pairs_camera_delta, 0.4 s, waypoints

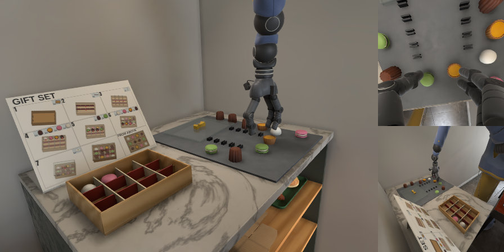R 268 1 860, 6 95 31, 84 -21 49, 80, tips 0 -52 176, 15 51 178, -15 50 178. Base. Camera 1225, -6 -95 -30

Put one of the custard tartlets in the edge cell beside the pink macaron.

position x=+38 y=-8 z=+16 rotation rx=+0.4 ry=+0.3 rz=-0.1 grip=+1 thumb thumb_x=+0 thumb_y=+0 thumb_z=+0 index index_x=+0 index_y=+0 index_z=+0 middle middle_x=+0 middle_y=+0 middle_z=+0 | base forward=+0 left=+0 turn_left=+0.0
